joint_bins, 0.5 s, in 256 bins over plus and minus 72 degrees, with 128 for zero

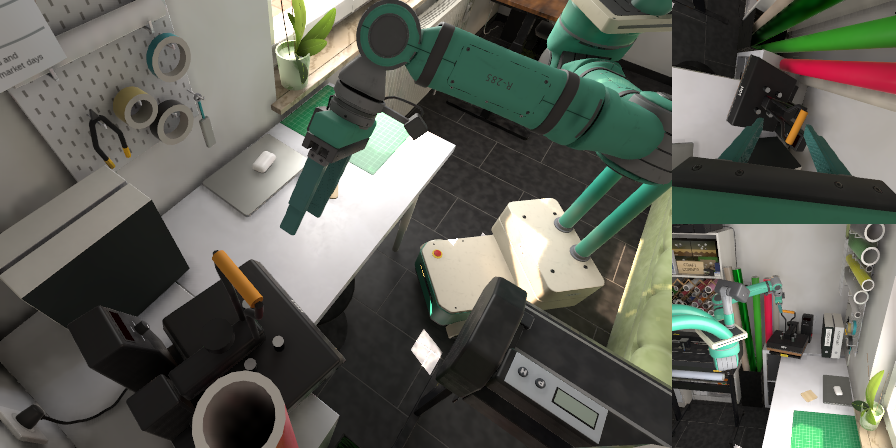R joints -71 110 77 90 98 86 18, 705 345 498, 42 33 -84, 52 67 53, 76. Camera 735 690 985, -13 -55 -83, -99 15 5

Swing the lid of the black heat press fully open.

133 122 137 123 145 110 150 141
